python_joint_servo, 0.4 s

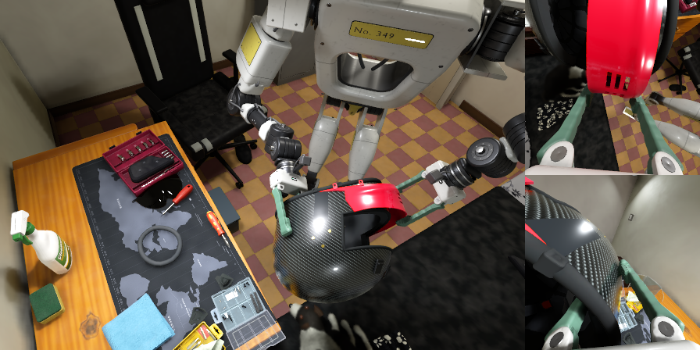R joints 32 22 -38 117 18 -31 164, 644 -120 300, 94 32 -9, 32 -79 52, 28. L joints 123 48 -108 126 -46 -3 -79, 481 139 286, 16 -50 -85, -91 -41 7, 72. Torso joints 503. Camera 1027 -121 1022, -59 -13 -80, -28 96 4
right.servo_j([0.553, 0.378, -0.656, 2.036, 0.307, -0.546, 2.866])
right.gripper.move(0.028)
left.servo_j([2.149, 0.843, -1.883, 2.202, -0.809, -0.047, -1.376])
left.gripper.move(0.072)
torso.move(0.503)

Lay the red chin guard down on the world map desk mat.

right.servo_j([0.556, 0.398, -0.639, 2.042, 0.261, -0.531, 2.960])
right.gripper.move(0.000)
left.servo_j([2.226, 0.980, -1.894, 2.279, -0.835, 0.027, -1.413])
left.gripper.move(0.067)
torso.move(0.502)
